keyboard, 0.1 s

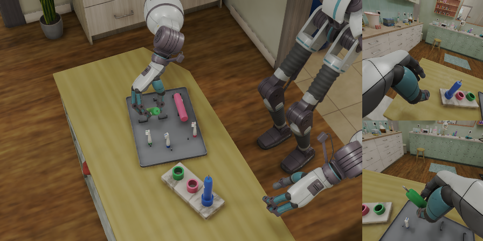R -116 1361 1170, 17 90 -40, -92 1 -39, 23, tips 21 35 153, 30 77 155, 6 79 154. L 259 1305 795, -58 74 34, 52 1 85, 39, tips 21 -28 153, 30 -87 154, 6 -87 154. Camera 1537, -1 77 64, 100 1 0

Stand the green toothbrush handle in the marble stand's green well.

R> d6 r3 s14 k3 q1 l2 x15
